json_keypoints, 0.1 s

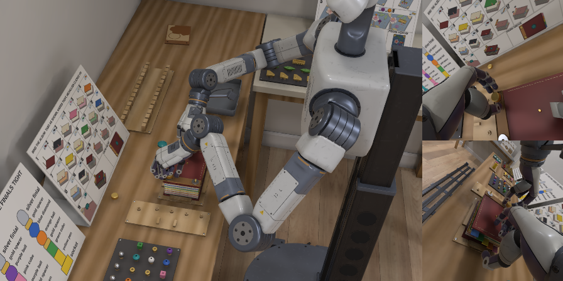R 449 -24 70, 1 17 -98, 9 98 18, 41, tips 15 8 117, 15 86 118, 6 43 74, -10 40 66, -21 39 60. L 496 126 90, -1 0 -100, -97 -25 1, 28, tips 15 -25 125, 24 -69 125, 7 -68 125, -10 -40 66, -22 -39 59. Base. Camera 230 1342 1325, 9 -75 -66, -98 -17 6
{"right": {"points": [447.4, -44.6, 188.4, 446.3, -53.7, 64.8, 451.7, 6.4, 75.6], "thumb": [15.2, 8.3, 117.2], "index": [14.8, 85.9, 117.9], "middle": [6.1, 43.3, 74.0], "ring": [-9.8, 40.3, 66.0], "little": [-21.5, 38.8, 59.6]}, "left": {"points": [497.0, 126.3, 209.7, 472.7, 119.7, 89.9, 519.5, 131.9, 89.5], "thumb": [14.9, -25.1, 124.8], "index": [24.2, -68.7, 125.1], "middle": [6.7, -68.3, 125.2], "ring": [-9.9, -40.3, 65.9], "little": [-21.5, -39.3, 59.4]}, "base": [0.0, 0.0, 0.000]}

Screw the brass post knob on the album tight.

{"right": {"points": [447.4, -44.9, 188.4, 446.4, -53.7, 64.9, 451.8, 6.1, 75.6], "thumb": [14.9, 8.6, 117.5], "index": [14.9, 85.8, 118.0], "middle": [6.1, 43.3, 74.1], "ring": [-9.9, 40.3, 65.8], "little": [-21.3, 38.8, 59.7]}, "left": {"points": [495.7, 124.1, 210.7, 479.7, 114.1, 90.7, 511.3, 135.4, 90.7], "thumb": [14.9, -31.1, 123.8], "index": [24.2, -64.7, 125.1], "middle": [6.7, -63.3, 125.2], "ring": [-9.9, -40.2, 65.6], "little": [-21.4, -39.3, 59.5]}, "base": [0.0, 0.1, 0.000]}
